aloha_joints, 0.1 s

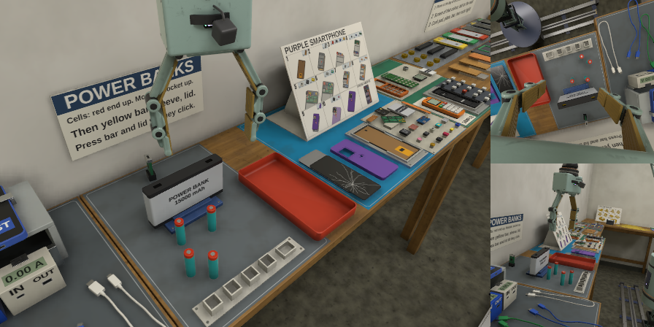R joints -36 30 92 0 58 59, 670 459 251, -1 0 -100, 40 91 -1, 136. Torso joints 155. Camera 249 767 597, 58 -54 -61, -67 -74 3
[-0.620, 0.532, 1.601, 0.004, 1.018, 1.035, 0.77, 0.155]

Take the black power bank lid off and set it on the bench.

[-0.605, 0.562, 1.578, 0.001, 0.999, 1.282, 0.55, 0.155]
